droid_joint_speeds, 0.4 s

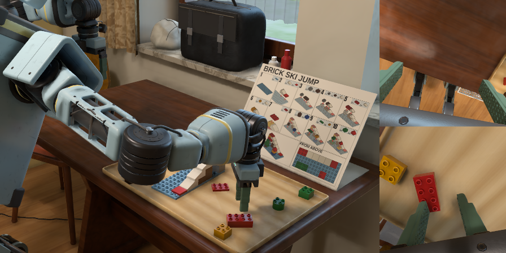R joints -23 74 48 97 80 -86 -138, 327 -630 59, 0 1 -100, 73 68 1, 42. L joints 130 20 -85 106 102 -96 87, 431 31 245, 0 0 -100, 0 -100 0, 110. Torso joints 379. Base. Camera -590 -1144 711, 74 55 -39, 60 -80 2

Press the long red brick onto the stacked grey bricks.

[0.00, -0.06, 0.01, -0.10, -0.04, 0.03, 0.00, 0.62, 0.00, 0.00, 0.00, 0.00, 0.00, 0.00, 0.00, 0.00, 0.000, 0.000, 0.000, 0.000]
